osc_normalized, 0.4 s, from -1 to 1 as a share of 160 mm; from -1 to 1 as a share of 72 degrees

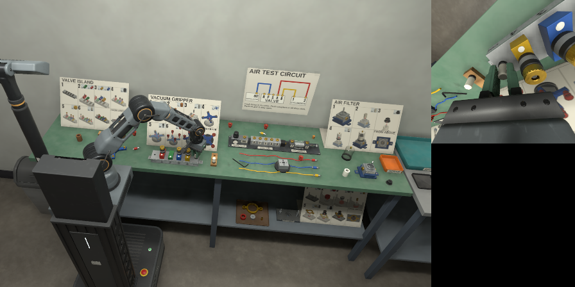R 325 -427 68, -1 0 -100, 41 91 0, 17. Base. Camera -922 -566 1323, 73 2 -68, 8 -100 5

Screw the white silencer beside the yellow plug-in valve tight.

[-0.001, 0.001, -0.002, 0.005, -0.002, -0.183, 0.33, 0.000, 0.000, 0.000]
